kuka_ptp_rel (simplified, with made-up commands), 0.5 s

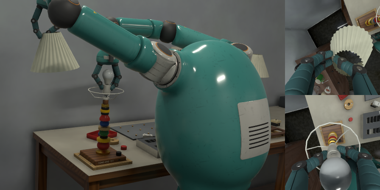R joints 117 15 -73 80 104 -91 -160, 369 150 305, 1 0 -100, -33 -94 -1, 19, tips 0 -18 144, 12 18 145, -12 19 146. L joints 133 96 -86 97 -74 115 -100, 391 423 502, 13 17 -98, -61 -76 -21, 0, tips 0 8 145, 12 -6 147, -12 -6 147. Torso joints 473. Base. Camera -885 1181 601, 70 -69 -19, -69 -72 7

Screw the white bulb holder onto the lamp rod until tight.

R: PTP_REL {A1 0.26, A2 0.07, A3 0.32, A4 -0.16, A5 0.21, A6 -0.38, A7 -0.06}
R: GRIP(4.6)
